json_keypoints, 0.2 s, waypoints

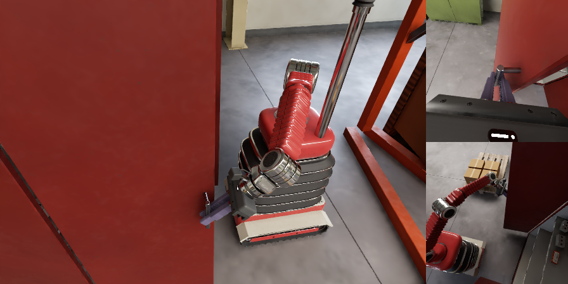R 569 621 990, 69 -8 -72, -11 -99 0, 14. Camera 630 1076 1685, -13 -74 -66, -98 18 0
{"arm": {"points": [486.9, 630.1, 1077.2, 571.2, 637.5, 990.5, 567.4, 604.0, 990.5]}}

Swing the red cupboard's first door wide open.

{"arm": {"points": [487.3, 630.4, 1077.1, 572.0, 644.4, 990.2, 567.3, 598.9, 990.3]}}
